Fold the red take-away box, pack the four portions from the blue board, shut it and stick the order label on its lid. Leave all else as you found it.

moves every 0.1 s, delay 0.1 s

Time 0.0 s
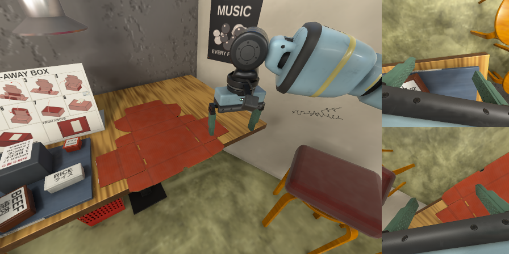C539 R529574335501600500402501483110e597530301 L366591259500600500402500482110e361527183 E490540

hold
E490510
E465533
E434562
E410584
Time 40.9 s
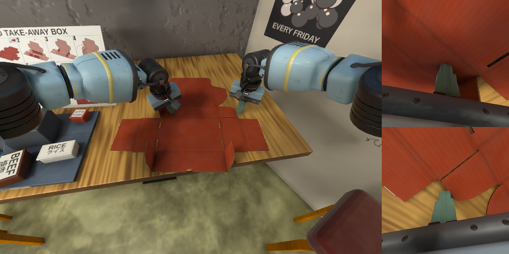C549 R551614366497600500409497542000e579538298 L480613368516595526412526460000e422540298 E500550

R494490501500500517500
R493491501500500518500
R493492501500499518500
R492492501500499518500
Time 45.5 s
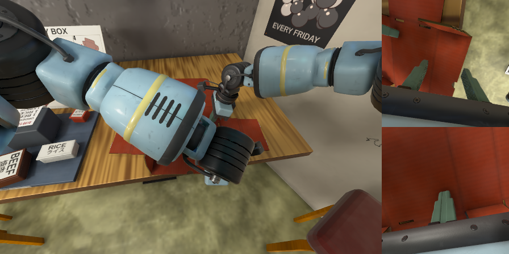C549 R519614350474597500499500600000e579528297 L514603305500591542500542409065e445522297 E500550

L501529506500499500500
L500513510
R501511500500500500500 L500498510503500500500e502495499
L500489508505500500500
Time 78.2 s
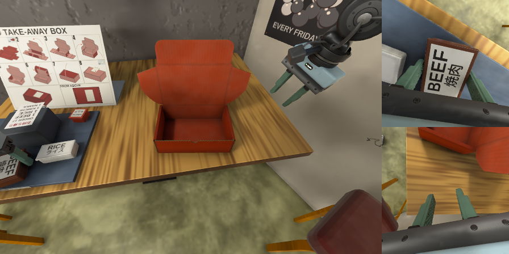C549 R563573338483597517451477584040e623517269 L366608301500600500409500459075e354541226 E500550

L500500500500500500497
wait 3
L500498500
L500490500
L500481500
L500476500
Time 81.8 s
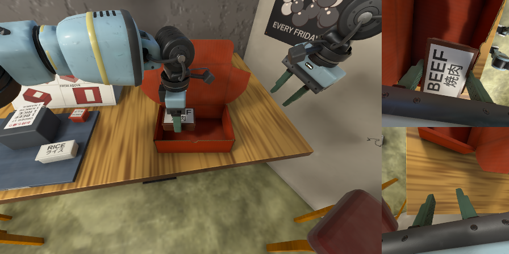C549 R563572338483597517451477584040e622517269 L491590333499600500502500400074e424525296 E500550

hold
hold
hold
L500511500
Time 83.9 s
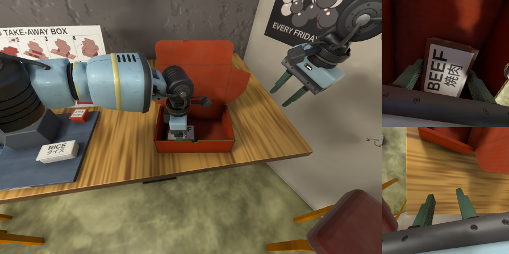C549 R564573338483597517451477584040e623517269 L491611333500600500501500400082e425536298 E500550

L500459500
L499451500
L490453502500504500500
L476464504500509501500
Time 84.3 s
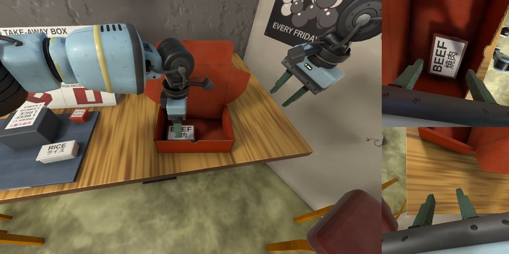C549 R564573338483597517451477584040e622517269 L490593333500600500501500400082e423528297 E500550

L463478506500516503487
L453490509500522504500e471493491
L448498510500524504500e467497489
L446500510500524504500
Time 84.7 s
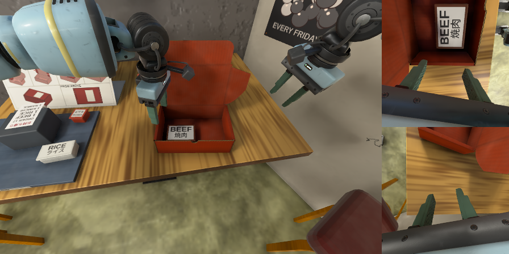C549 R564573338483597517451477584040e623517269 L473584336496600502474501403069e413523294 E500550

L446501509501525504500
L446500509502525503500
L446500509502524503500
L446501510502524503500
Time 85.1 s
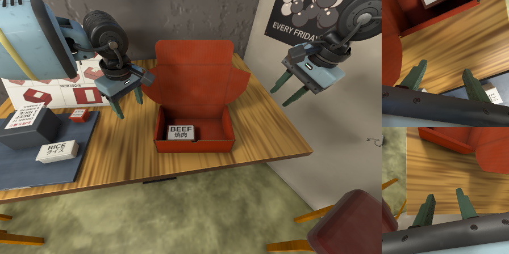C549 R564573338483597517451476584040e623517269 L449584340493600506441501419069e397524287 E500550

L447501510502524503500e470503480
L447501510502524503500e472502479
L447500510503524503500e474503479
L447501509503524502500e474505477
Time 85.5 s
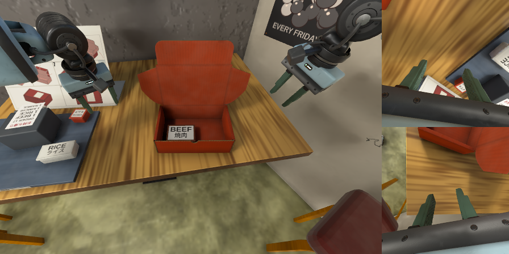C549 R564573338483597517451476584040e623517269 L426585345492599513417500445069e384525279 E500550

L448500510503523501500
L448500509503523501500
L448500509503524501500
L449500510503524501500
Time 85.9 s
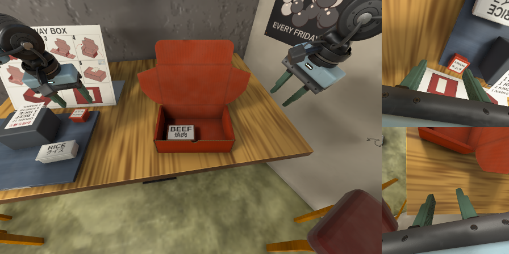C549 R564573338483597517451476584040e623517269 L403584349496598520403501477069e374528269 E500550

L460501507503518501500
L480501503502509501500
hold
hold
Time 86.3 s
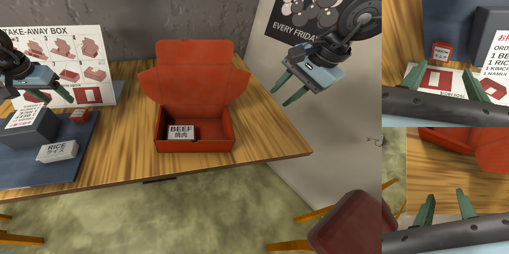C549 R564573338483597517451477584040e623517269 L389585351500597524400500498069e369531263 E500550

hold
hold
L505507502500500500503
L510515504
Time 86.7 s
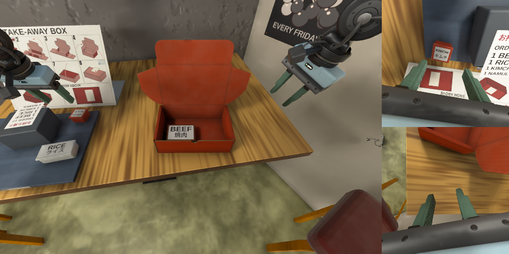C549 R564573338483597517451477584040e623517269 L390585351499597524400500498069e369531263 E500550

L507526506
L502533508e506509510
L500537509e507510510
L500536509500500500497
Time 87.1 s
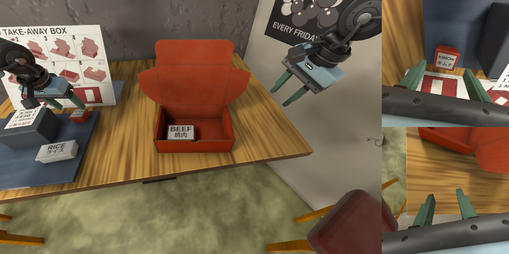C549 R564572338483597517451477584040e623517269 L392597354499597524400500498072e371534267 E500550

L500529507500500500496
L500520505500500500497
L500509502
L500502501500500500497
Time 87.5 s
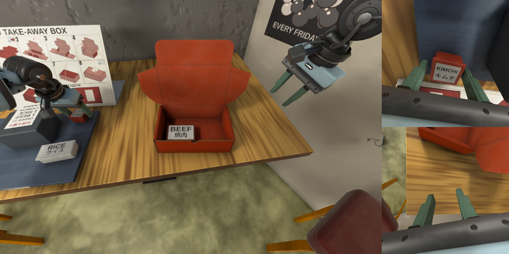C549 R564573338483597517451477584040e623517269 L392608357499597524400500498066e374539270 E500550

hold
L500500500500500500497
hold
L500500500500500500497
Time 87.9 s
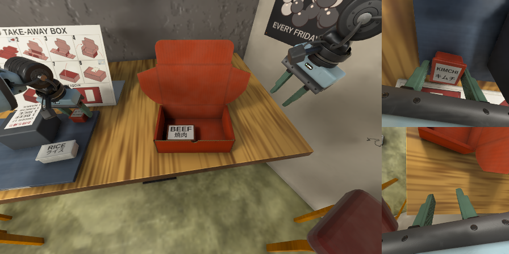C549 R564573338483597517451477584040e623517269 L392608357499597524400500498060e374539271 E500550

hold
L500500500500500500497
hold
L500500500500500500497
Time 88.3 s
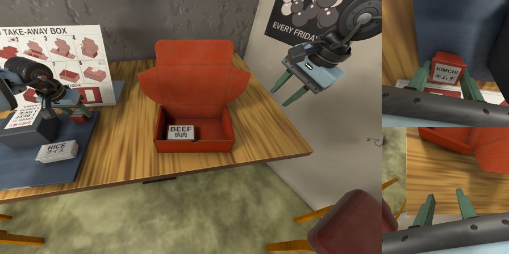C549 R564573338483597517451477584040e623517269 L392608357499597524400500498054e374539271 E500550

hold
L500500500500500500497
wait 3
L500498500
L500490500
L500481500
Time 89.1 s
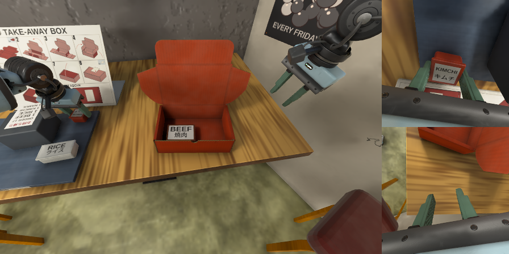C549 R564573338483597517451477584040e623517269 L392608357499597524400500498052e374539271 E500550

L500477500
L500474500
L503464499
L509455498
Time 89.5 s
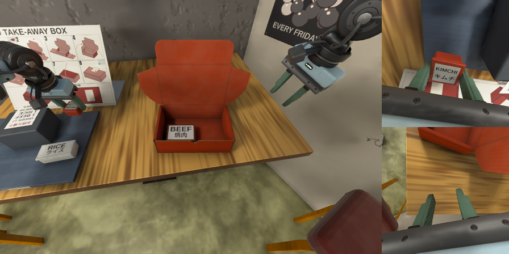C549 R564573338483597517451477584040e623517269 L392597357500597524400500498052e373536270 E500550

Re500500500 L526464495e503482501
L543480492e506486504
L552493491e509492508
L553499491500500500500e511493510
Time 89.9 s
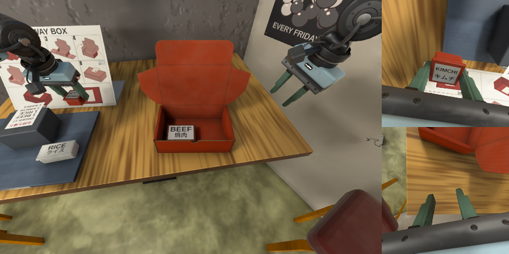C549 R564573338483597517451477584040e623517269 L406584354500597524400500498052e374529270 E500550

L554501490
L554499490
L555500489
L554500490
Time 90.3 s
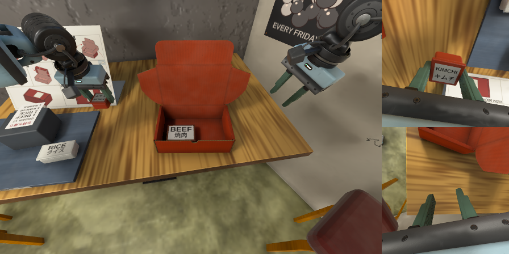C549 R564573338483597517451477584040e623517269 L429584350499597524400500498052e380527276 E500550

L554500490
L554500490e529492519
L554500490
L554500491501501500500
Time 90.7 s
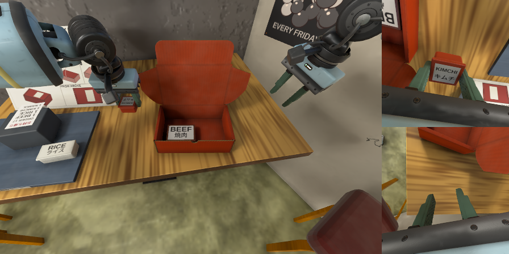C549 R564573338483597517451477584040e623517269 L453584346499597524400500498052e391525284 E500550

L554504496
L553507504
L549513515
L542517522
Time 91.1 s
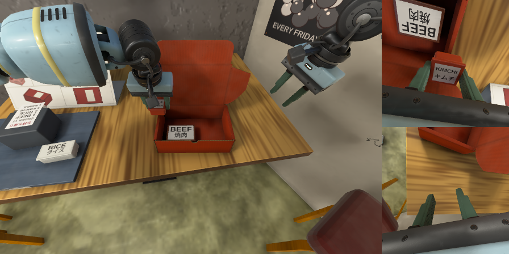C549 R564573338483597517451477584040e623517269 L476586346500597524400500499052e408525292 E500550

L524511516
L507503506
hold
L499500500
